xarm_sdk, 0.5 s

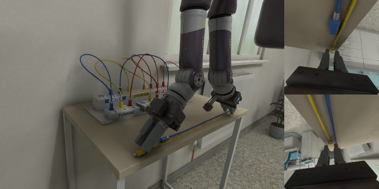R 296 -220 31, 4 -71 -70, 100 -1 7, 18. L 301 246 30, 0 71 -70, -100 0 1, 18. Base. Camera 10 507 284, 73 -62 -30, -63 -78 6
right.set_servo_cartesian([296.4, -220.2, 30.6, 174.5, 45.0, 85.6])
right.set_gripper_position(167)
left.set_servo_cartesian([300.6, 245.9, 30.1, 179.6, 45.4, -90.3])
left.set_gripper_position(167)
base.move(0.0, 0.0, 0.0)

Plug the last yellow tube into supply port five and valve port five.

right.set_servo_cartesian([297.0, -220.1, 19.4, 174.5, 44.9, 86.1])
left.set_servo_cartesian([300.5, 245.5, 18.0, 179.7, 45.2, -90.3])
base.move(0.2, -0.1, 0.0)
